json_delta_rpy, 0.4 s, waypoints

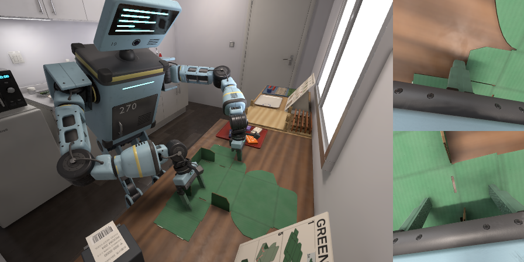R 571 -91 18, 39 8 -92, 20 -98 0, 109. L 596 239 13, 16 4 -99, 21 -98 0, 0. Base. Camera 879 -470 586, -55 68 -49, 78 63 0

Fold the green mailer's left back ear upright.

{"right": {"position": {"x": -0.3, "y": 0.1, "z": -14.0}, "rotation": {"roll": -1.1, "pitch": -0.2, "yaw": -0.2}, "grip": 1.00}, "left": {"position": {"x": 4.2, "y": -7.2, "z": -2.4}, "rotation": {"roll": 0.0, "pitch": -0.1, "yaw": -0.2}}, "base": {"forward": -0.1, "left": 0.0, "turn_left": 0.0}}
